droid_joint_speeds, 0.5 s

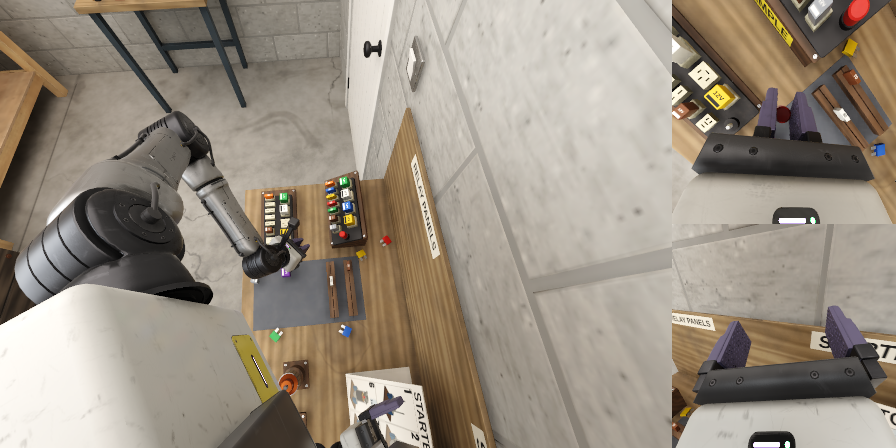R joints -59 -1 -19 135 12 39 138, 196 -156 393, 92 -11 38, -19 -97 17, 94. L joints 21 60 -101 121 -28 -74 -61, 231 299 115, 63 13 -77, 22 -98 1, 19. Torso joints 585. Base. Head 56 69. Camera 191 46 905, 20 30 -93, 83 -56 0

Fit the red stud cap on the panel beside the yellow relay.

[0.00, 0.00, 0.00, 0.00, 0.00, 0.00, 0.00, 0.00, -0.17, 0.14, -0.10, -0.21, -0.29, 0.11, 0.42, 0.86, 0.001, 0.000, 0.000, 0.000, 0.00, 0.00]
